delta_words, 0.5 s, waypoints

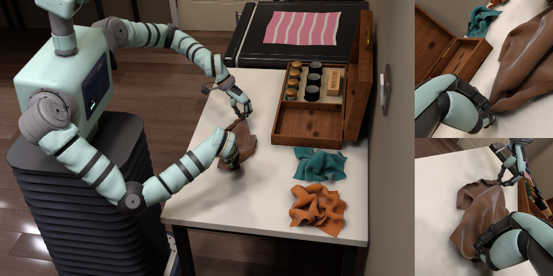R -30 1074 1190, 0 100 0, 35 0 94, 0, tips 12 41 101, 18 46 104, 3 45 103. L 12 1066 1438, 0 100 0, -89 0 46, 0, tips 13 -35 103, 16 -47 105, 4 -46 104. Base. Camera 1087, -6 62 78, 100 10 0

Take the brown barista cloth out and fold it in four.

R left 2 up 18 near 6 cw 1t504518490i499483492m501493497 L left 1 up 17 near 6t504475487i500519491m501507497 B500500500
